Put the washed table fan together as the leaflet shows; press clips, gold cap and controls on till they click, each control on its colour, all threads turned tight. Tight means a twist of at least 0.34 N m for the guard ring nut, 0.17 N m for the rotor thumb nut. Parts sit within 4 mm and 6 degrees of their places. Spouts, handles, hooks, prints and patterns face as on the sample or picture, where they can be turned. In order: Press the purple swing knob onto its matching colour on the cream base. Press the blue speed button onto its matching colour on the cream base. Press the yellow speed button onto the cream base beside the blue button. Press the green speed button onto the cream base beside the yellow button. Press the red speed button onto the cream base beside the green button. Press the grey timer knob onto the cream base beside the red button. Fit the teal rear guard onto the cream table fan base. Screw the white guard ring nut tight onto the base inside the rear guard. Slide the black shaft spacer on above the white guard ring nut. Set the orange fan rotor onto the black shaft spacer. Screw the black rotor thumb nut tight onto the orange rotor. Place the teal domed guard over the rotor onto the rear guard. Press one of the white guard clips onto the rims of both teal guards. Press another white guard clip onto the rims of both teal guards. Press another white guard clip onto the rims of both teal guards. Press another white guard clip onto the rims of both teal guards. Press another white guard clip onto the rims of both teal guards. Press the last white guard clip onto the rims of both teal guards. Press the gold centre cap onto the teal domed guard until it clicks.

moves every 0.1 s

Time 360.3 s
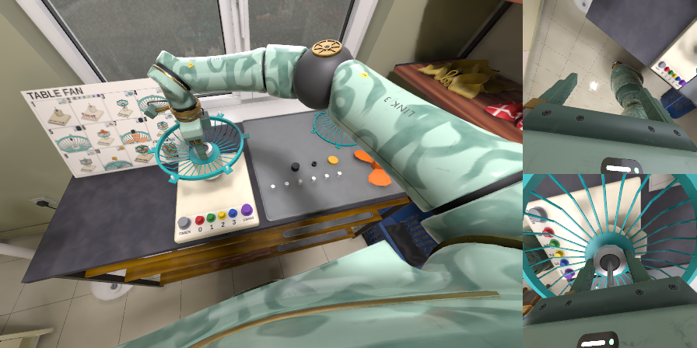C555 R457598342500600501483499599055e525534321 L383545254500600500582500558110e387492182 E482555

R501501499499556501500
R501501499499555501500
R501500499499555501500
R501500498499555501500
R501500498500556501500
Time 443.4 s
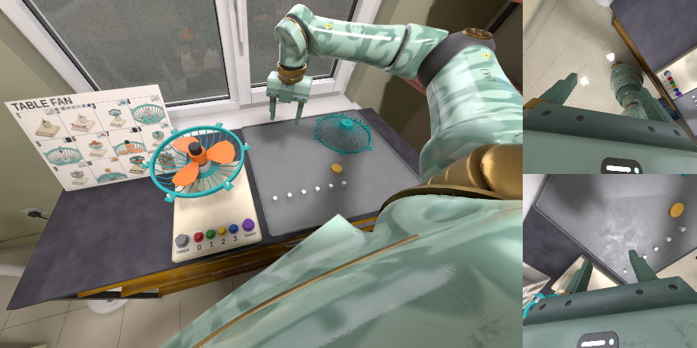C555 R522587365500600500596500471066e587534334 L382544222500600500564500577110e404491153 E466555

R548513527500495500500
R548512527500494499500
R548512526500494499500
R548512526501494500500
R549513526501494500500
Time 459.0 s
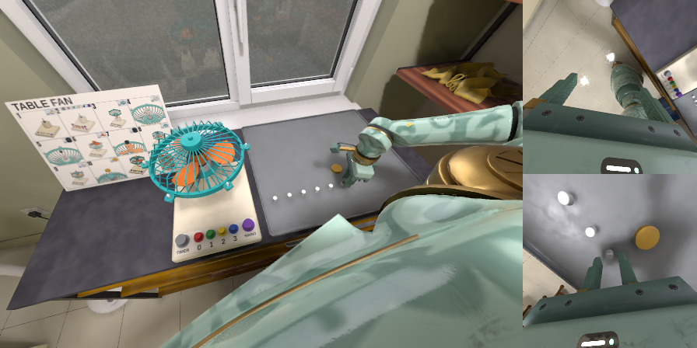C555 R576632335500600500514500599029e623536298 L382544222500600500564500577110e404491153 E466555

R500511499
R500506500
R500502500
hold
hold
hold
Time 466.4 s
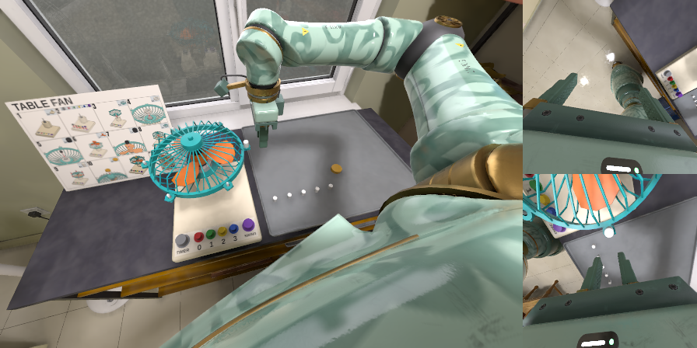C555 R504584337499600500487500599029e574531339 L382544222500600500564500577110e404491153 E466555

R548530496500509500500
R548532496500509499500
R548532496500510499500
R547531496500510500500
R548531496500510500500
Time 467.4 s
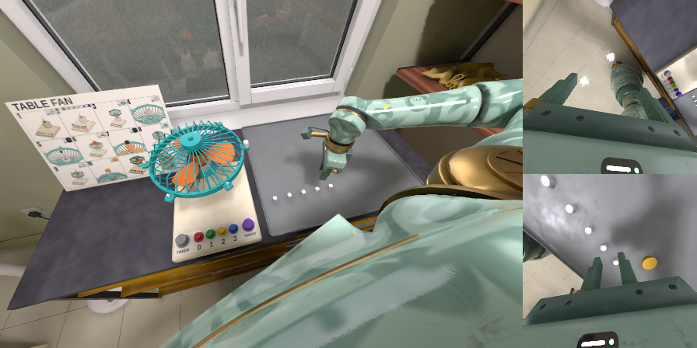C555 R553618333500600500521500598029e615538310 L382544222500600500564500577110e404491153 E466555

R539525497500508500500
R530519498500506500500
R518511498500504499500
R508505499
hold
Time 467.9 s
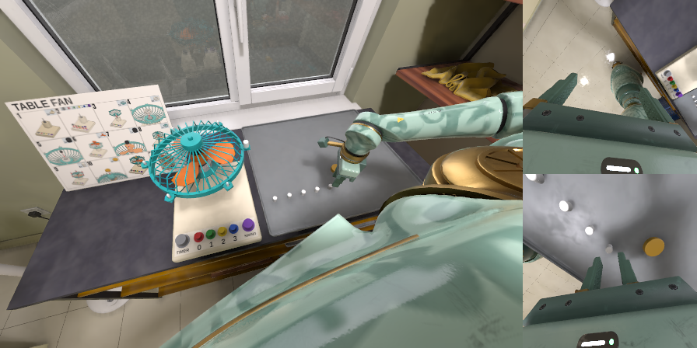C555 R564625331500600500529500596029e620535302 L382544222500600500564500577110e404491153 E466555

hold
hold
hold
R500500500
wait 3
R500503500
R499508500
R499514499
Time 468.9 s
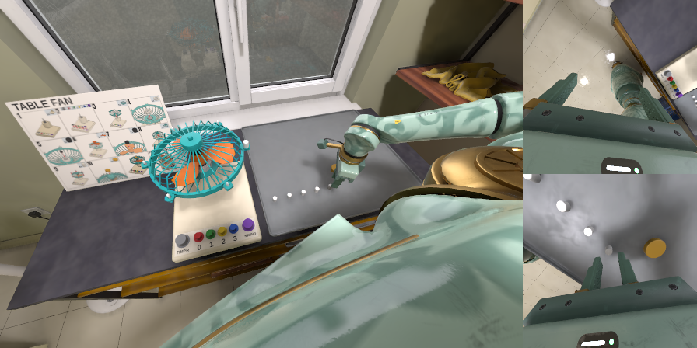C555 R564627332500600500529500596029e620536303 L382544222500600500564500577110e404491153 E466555

R499518499
R499518500
R499515500
R500510499
R500506499
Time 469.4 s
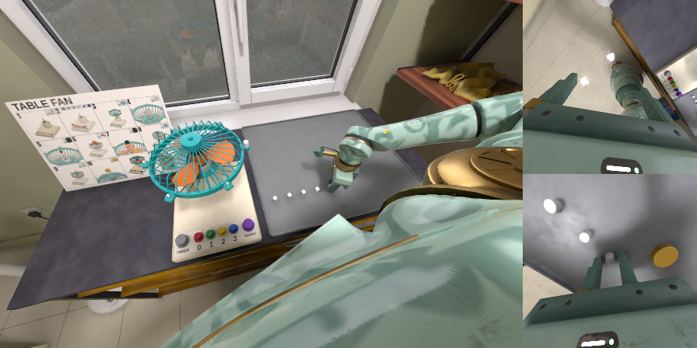C555 R564635331500600500529500596029e617538307 L382544222500600500564500577110e404491153 E466555

hold
hold
hold
R500500500500500500471
hold
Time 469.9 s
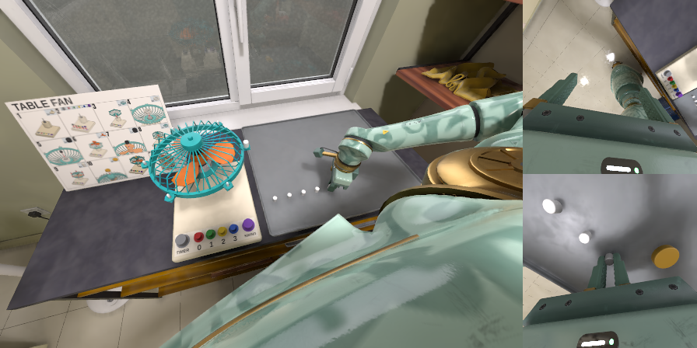C555 R564635331500600500529500596014e617538308 L382544222500600500564500577110e404491153 E466555

hold
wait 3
R499493500
R496484501500501500500
R486474501500503500500
R476468501500504500500
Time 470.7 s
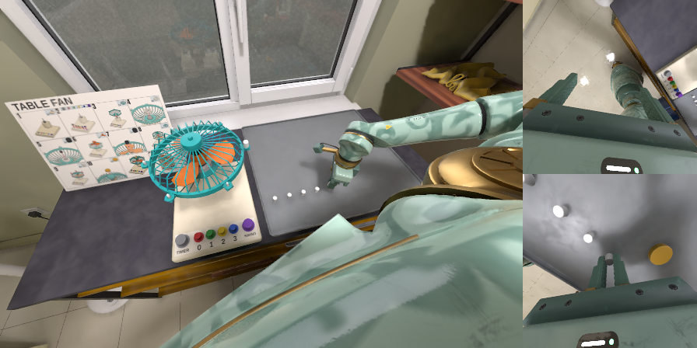C555 R561629332500600500530500595014e618537307 L382544222500600500564500577110e404491153 E466555

R466467501500505500500
R459468501500507500500
R455469499500508500500
R455469498500508501500
R456469496500507501500e471500530
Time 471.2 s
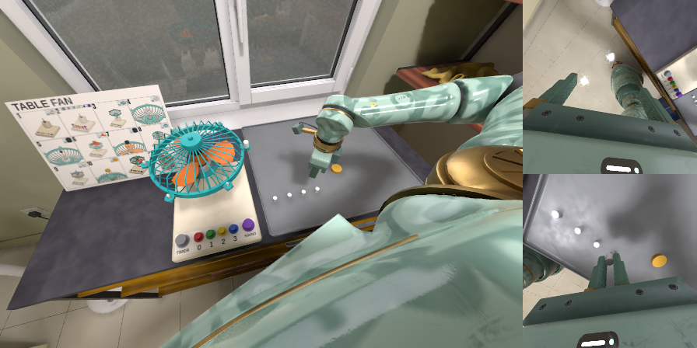C555 R541613332500600500542500591014e609540317 L382544222500600500564500577110e404491153 E466555

R456470493499507500500
R456469491500507500500
R457469489500507500500
R458469487500507501500
R459469485499507501500
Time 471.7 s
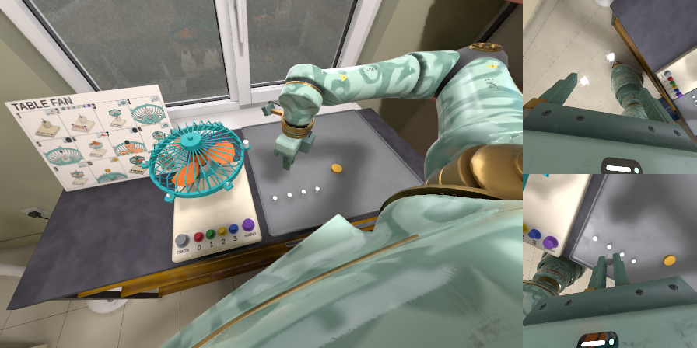C555 R518596327500600501553499585014e590538333 L382544222500600500564500577110e404491153 E466555

R460469483499507500500
R460469482500508500500
R460470479500508500500
R461471476499507501500
R461475474499507501500
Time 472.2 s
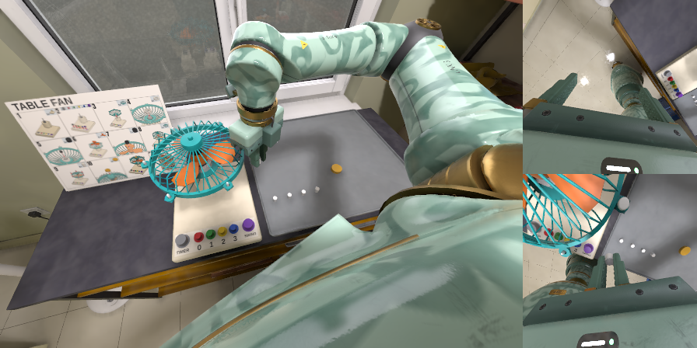C555 R497580317500600500564500577014e565532342 L382544222500600500564500577110e404491153 E466555

R462482473500507500500
R466492474500507500500
R473500477500506501500
R484504486500504501500
R493504494
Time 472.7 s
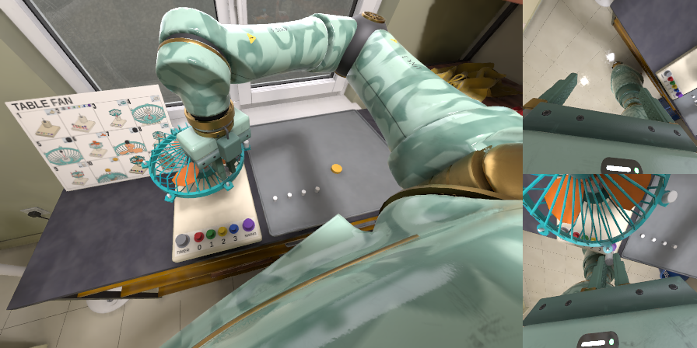C555 R483576306500600500572500570014e544531342 L382544222500600500564500577110e404491153 E466555

R498502498
R500500499499500500500
hold
R501500500
hold
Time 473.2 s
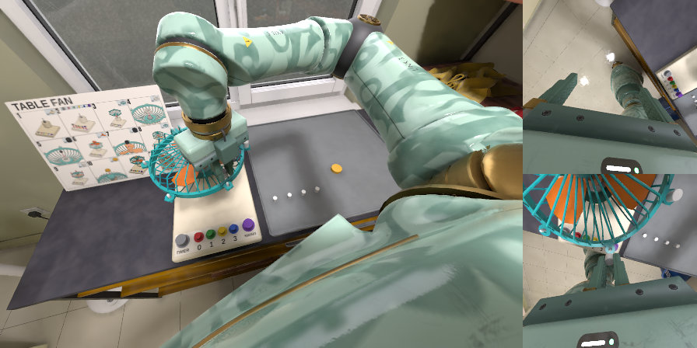C555 R481577305500600500572500569014e543531342 L382544222500600500564500577110e404491153 E466555

hold
hold
R500504500
R501508500
R501513500
R501516500
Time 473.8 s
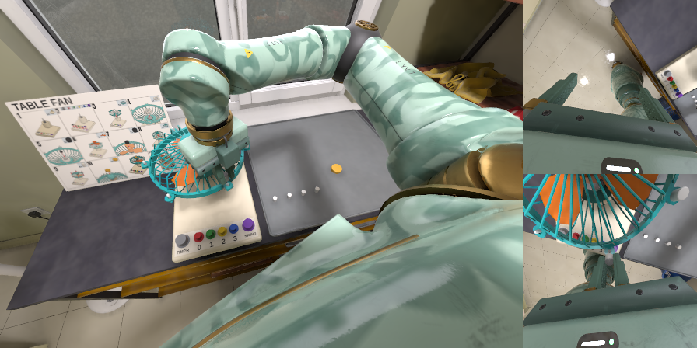C555 R482581305500600500572500569014e543533342 L382544222500600500564500577110e404491153 E466555

R501516500
R500513500
R500511500
R501511500
R501511500
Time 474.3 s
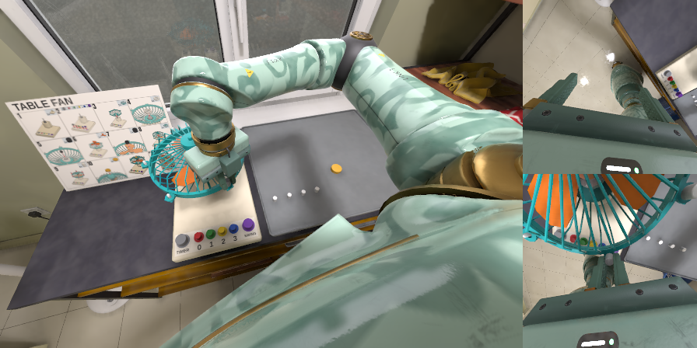C555 R481587305500600500572500569014e543537343 L382544222500600500564500577110e404491154 E466555

R501515500
R501517500
R501518500
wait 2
R501508500
R501499500
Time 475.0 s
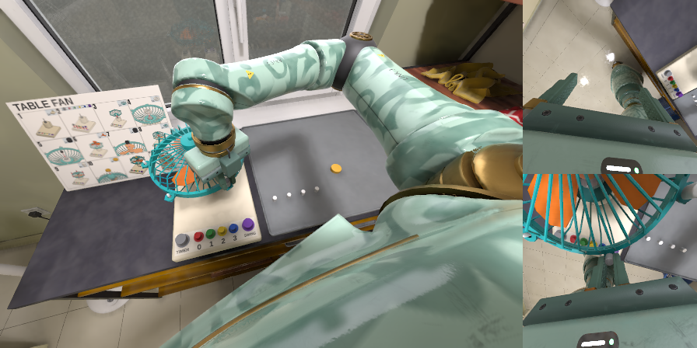C555 R481587305499600500572500569014e543537343 L382545222500600500564500577110e404492154 E466555

R501497500
hold
hold
hold
hold
R501497500500500500510
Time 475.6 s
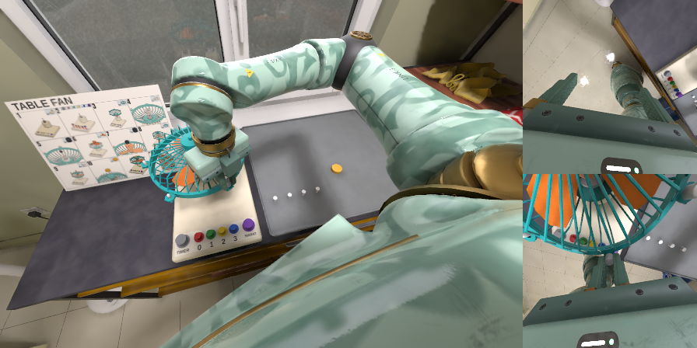C555 R482587305500600500572500569014e544537342 L382544222500600500564500577110e404491153 E466555

hold
hold
hold
hold
hold
R501493501
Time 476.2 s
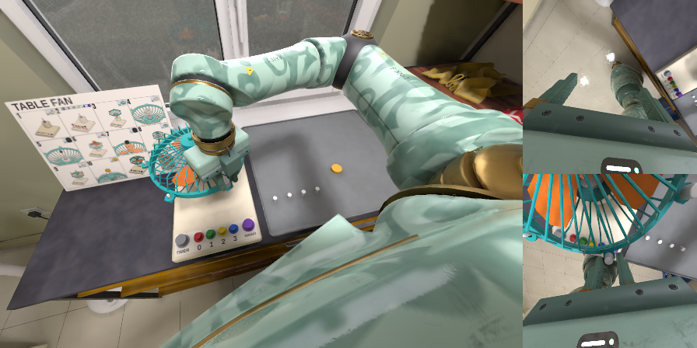C555 R482586305500600500572500569024e543537342 L382544222500600500564500577110e404491153 E466555

R504485503500501500500
R511480511501504500500
R520480519501506500506
R531488526500507500500
R538499530500508500500
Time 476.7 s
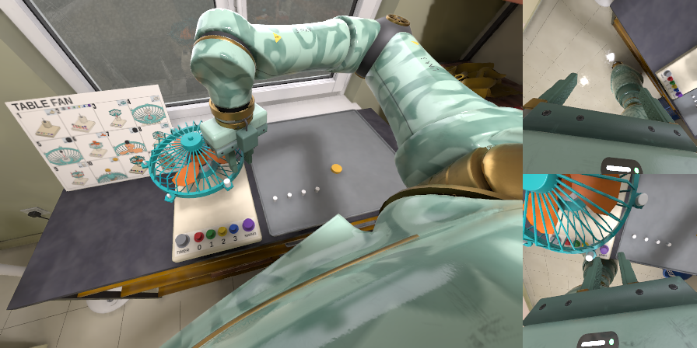C555 R492578314500600500578500562030e555532343 L382544222500600500564500577110e404491153 E466555

R541512529500509500500
R541522525500509499500
R539529520500508499500
R538533518500508500500
R539535514500509500500
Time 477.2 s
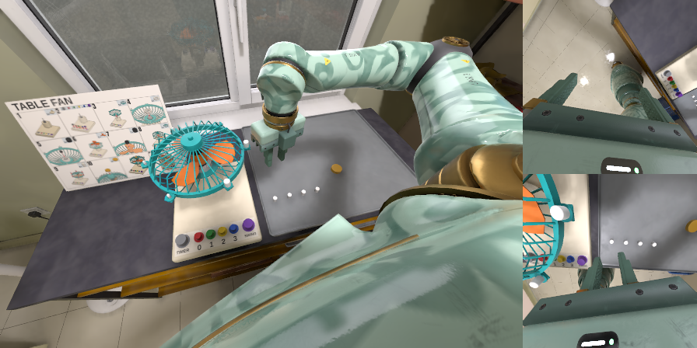C555 R512591325499600499587501550030e581537337 L382544222500600500564500577110e404491153 E466555

R540536512501509500500
R540536509501508499500
R540535507500508499500
R541534504500509500500
R542534502501509500500
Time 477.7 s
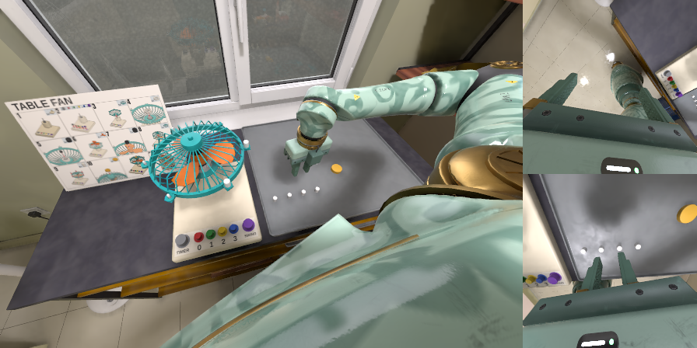C555 R533610329500600500594500535030e602542324 L382544222500600500564500577110e404491153 E466555

R542534499501508500500
R540532498500508500500
R533526497500507500500
R526519497500505500500
R515511498500503500500
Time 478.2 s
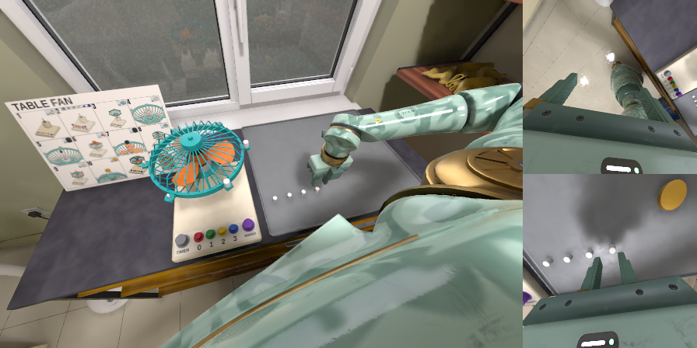C555 R550624328499600500597501524030e614539312 L382544222500600500564500577110e404491153 E466555

R507505499
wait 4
R500500500
hold
hold
R500503499
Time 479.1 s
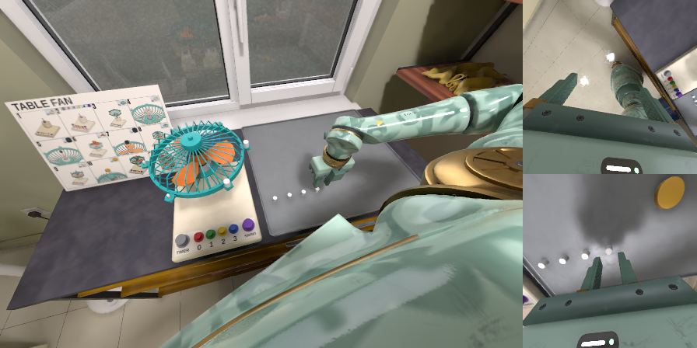C555 R551625328500600500597501523030e614539311 L382544222500600500564500577110e404491153 E466555

R500508499
R499514499
R499518500
R499519499
R500516499
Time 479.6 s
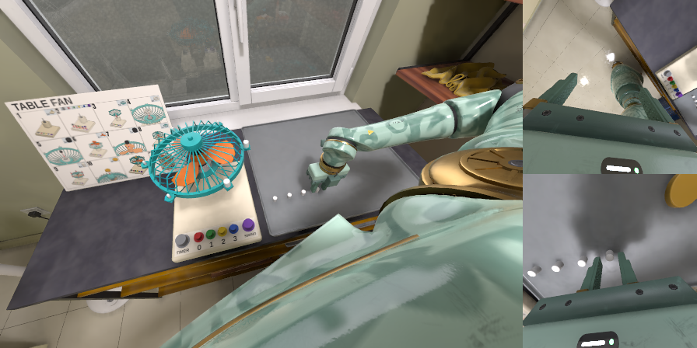C555 R551633328500600500597500523030e612542314 L382544222500600500564500577110e404491153 E466555

R500510500
R500506500
hold
hold
hold
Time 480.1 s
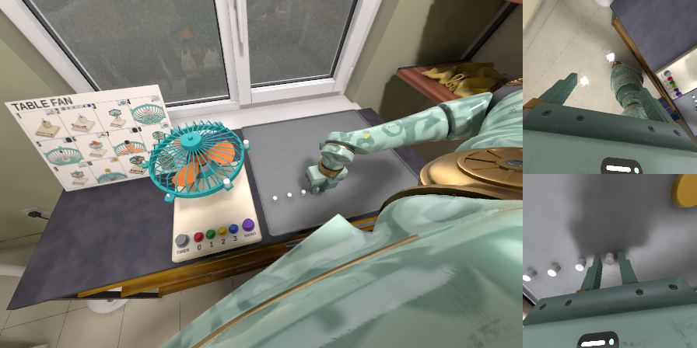C555 R551635328500600500597500523030e611543315 L382544222500600500564500577110e404491153 E466555

R501500500500500500471
hold
hold
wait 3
R498492500
R495483500500501500500
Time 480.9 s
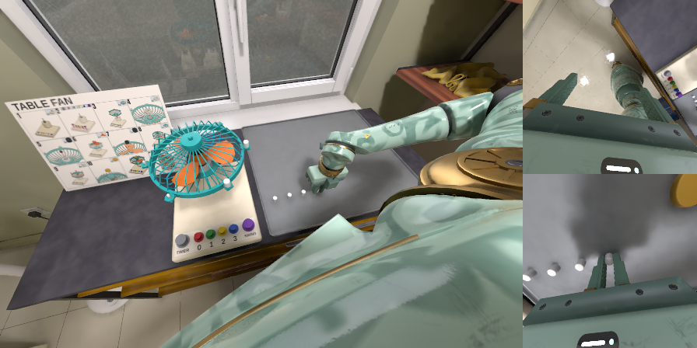C555 R550635328500600500597500523014e611543315 L382544222500600500564500577110e404491153 E466555

R487472500500502500500
R479464501500504500500
R469460501500505500500
R463461500500506500500
R460461499500506500500e472501526
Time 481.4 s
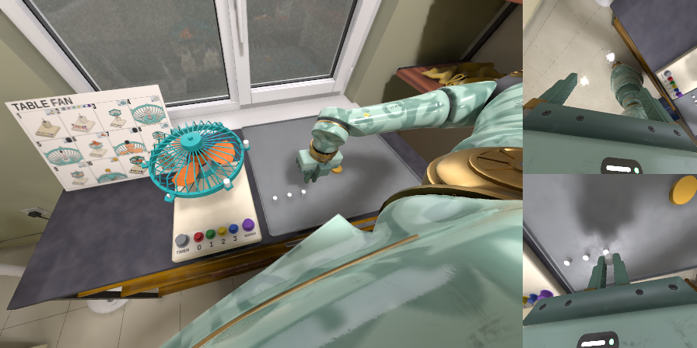C555 R538617328500600500599500516014e608542319 L382544222500600500564500577110e404491153 E466555

R459461498500506500500
R459461497500506500500
R460461496499506500500
R460462495499506500500
R460461494500507500500
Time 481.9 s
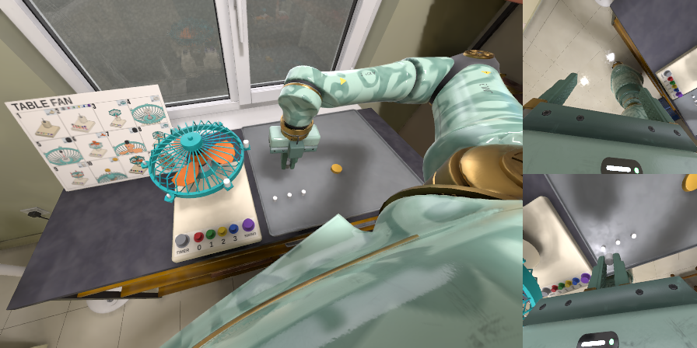C555 R518596327500600500600500505014e590540333 L382544222500600500564500577110e404491153 E466555

R461461492500506500500
R460462491500506500500
R459465489499506500500
R457469488499506500500
R454475485500506501500
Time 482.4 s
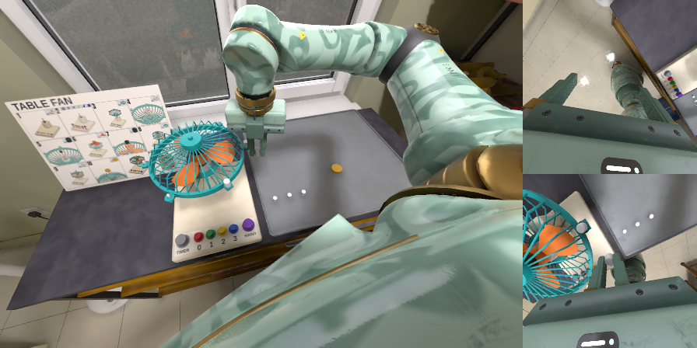C555 R499579322501600500600499495014e565533342 L382544222500600500564500577110e404491153 E466555

R452482482500506501500
R450487479500507501500
R451492478500507501500
R451496475500506501500
R452500474500506501500
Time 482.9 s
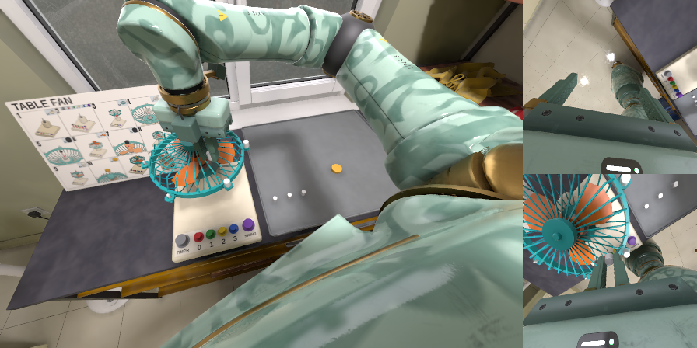C555 R471571311500600500598500482014e535530341 L382544222500600500564500577110e404491153 E466555

R453505472500506500500
R456509472500506500500
R464513476500505501500
R473514482500504502500
R485511489500503501500
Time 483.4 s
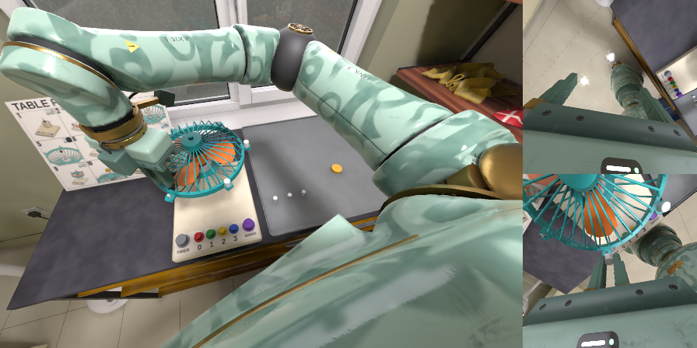C555 R450576298501600500596499473014e513533332 L382544222500600500564500577110e404491153 E466555

R493507495
hold
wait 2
R501500500
hold
hold
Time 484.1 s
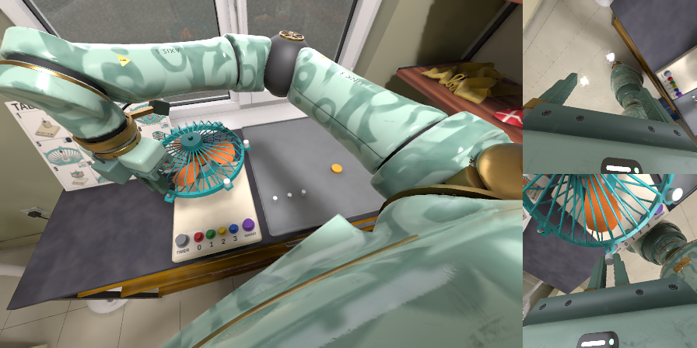C555 R449578297500600500596500471014e511534331 L382544222500600500564500577110e404491153 E466555

hold
R500503500
R500508500
R500513499
R500515499
R500514499
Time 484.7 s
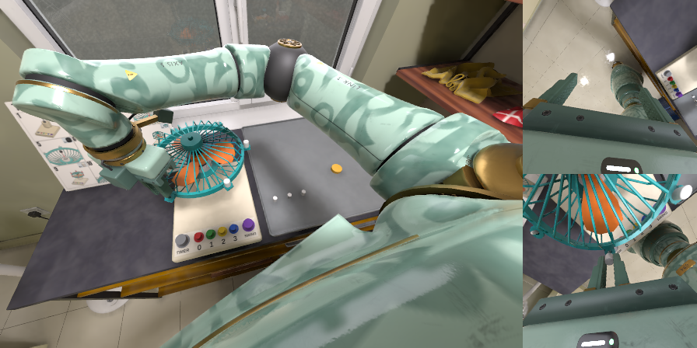C555 R448583297500600500596500472014e511537331 L382544222500600500564500577110e404491153 E466555

R501512500
R501511500
R501511500
R500511500
R501514500
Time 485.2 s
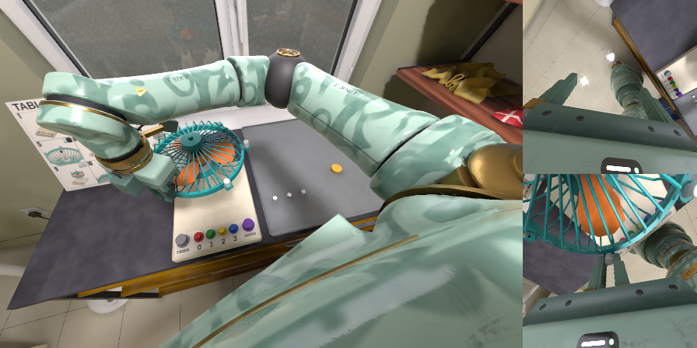C555 R448587297500600500596500471014e511540332 L382544222500600500564500577110e404491154 E466555

R501516500
R501518500
hold
hold
R501508500
R501499500
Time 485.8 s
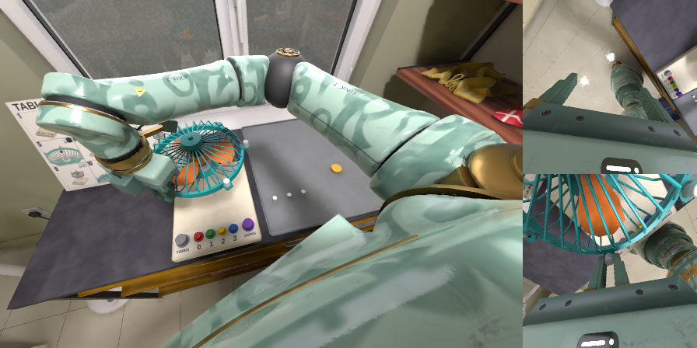C555 R448587297500600500596500471014e511540332 L382544222500600500564500577110e404491154 E466555

R501497500
hold
hold
hold
hold
R501497500500500500510
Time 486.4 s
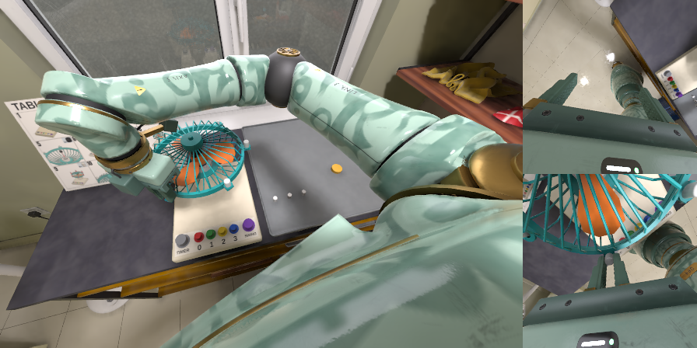C555 R448587297500600500596500472014e512540331 L382544222500600500564500577110e405491153 E466555

R501497500500500500509
hold
hold
hold
hold
R502492500
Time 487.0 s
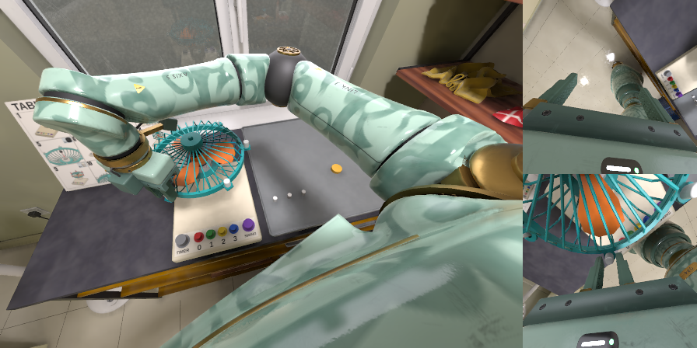C555 R448586297500600500596500472023e511539331 L382544222500600500564500577110e404491153 E466555

R504485501500498500500
R514480504500495500500
R525479508500492500506
R538485513500489500500
R546492516500487500500
